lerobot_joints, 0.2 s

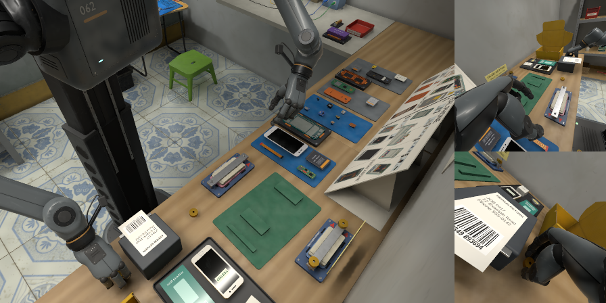R joints -36 58 -32 111 -32 -32 90, 301 -334 17, 3 0 -100, 99 -17 3, 21, tips 17 27 124, 25 65 124, 6 65 125, -13 40 66. L joints 44 88 -70 107 137 -45 -45, 429 264 187, -37 -28 -88, -61 79 0, 38, tips 17 -9 124, 27 -83 125, 6 -44 75, -13 -40 67. Torso joints 859. Base. Camera 682 -429 819, -35 57 -75, 84 54 2
{"right_j1.pos": -36.5, "right_j2.pos": 57.9, "right_j3.pos": -31.7, "right_j4.pos": 111.1, "right_j5.pos": -31.8, "right_j6.pos": -31.6, "right_j7.pos": 90.4, "right_grip.pos": 22, "right_thumb_x.pos": 16.9, "right_thumb_y.pos": 27.0, "right_thumb_z.pos": 123.7, "right_index_x.pos": 25.1, "right_index_y.pos": 64.5, "right_index_z.pos": 124.4, "right_middle_x.pos": 5.6, "right_middle_y.pos": 65.4, "right_middle_z.pos": 124.9, "right_ring_x.pos": -13.1, "right_ring_y.pos": 40.3, "right_ring_z.pos": 66.4, "left_j1.pos": 44.4, "left_j2.pos": 87.5, "left_j3.pos": -70.4, "left_j4.pos": 106.8, "left_j5.pos": 137.0, "left_j6.pos": -45.0, "left_j7.pos": -45.0, "left_grip.pos": 39, "left_thumb_x.pos": 17.1, "left_thumb_y.pos": -9.1, "left_thumb_z.pos": 123.7, "left_index_x.pos": 26.9, "left_index_y.pos": -83.2, "left_index_z.pos": 124.9, "left_middle_x.pos": 5.6, "left_middle_y.pos": -43.6, "left_middle_z.pos": 74.5, "left_ring_x.pos": -13.1, "left_ring_y.pos": -40.3, "left_ring_z.pos": 67.0, "t1.pos": 858.5, "forward.pos": 0.0, "left.pos": 0.0, "turn_left.pos": 0.0}

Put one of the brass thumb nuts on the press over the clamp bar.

{"right_j1.pos": -36.5, "right_j2.pos": 57.8, "right_j3.pos": -31.6, "right_j4.pos": 111.0, "right_j5.pos": -31.9, "right_j6.pos": -31.5, "right_j7.pos": 90.5, "right_grip.pos": 3, "right_thumb_x.pos": 19.5, "right_thumb_y.pos": 51.5, "right_thumb_z.pos": 114.7, "right_index_x.pos": 24.1, "right_index_y.pos": 53.8, "right_index_z.pos": 120.9, "right_middle_x.pos": 5.6, "right_middle_y.pos": 53.7, "right_middle_z.pos": 119.5, "right_ring_x.pos": -13.1, "right_ring_y.pos": 40.3, "right_ring_z.pos": 63.9, "left_j1.pos": 44.4, "left_j2.pos": 87.5, "left_j3.pos": -70.4, "left_j4.pos": 106.9, "left_j5.pos": 137.0, "left_j6.pos": -45.0, "left_j7.pos": -45.0, "left_grip.pos": 39, "left_thumb_x.pos": 17.2, "left_thumb_y.pos": -9.0, "left_thumb_z.pos": 123.7, "left_index_x.pos": 26.4, "left_index_y.pos": -83.4, "left_index_z.pos": 124.8, "left_middle_x.pos": 5.6, "left_middle_y.pos": -44.0, "left_middle_z.pos": 74.2, "left_ring_x.pos": -13.1, "left_ring_y.pos": -40.3, "left_ring_z.pos": 67.1, "t1.pos": 858.5, "forward.pos": 0.0, "left.pos": 0.0, "turn_left.pos": 0.0}
